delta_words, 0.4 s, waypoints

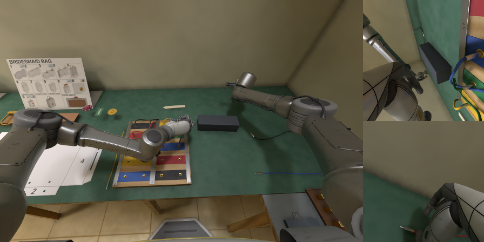R 363 587 755, 6 99 14, 33 -15 93, 19, tips 16 26 122, 17 75 124, 7 47 80, -11 43 71. L -2 506 449, -3 38 93, -100 0 -3, 23, tips 15 -24 122, 17 -78 123, 7 -47 80, -11 -44 71. Base. Head -2 49. Camera 628, 0 75 66, 100 0 0

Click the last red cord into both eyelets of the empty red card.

R left 4 down 31 away 1 tipaway 0 close 12t502509500i501491500m500500500r500501500 L right 0 open 1t500500500i500500500m500500499r500500500 B500500500
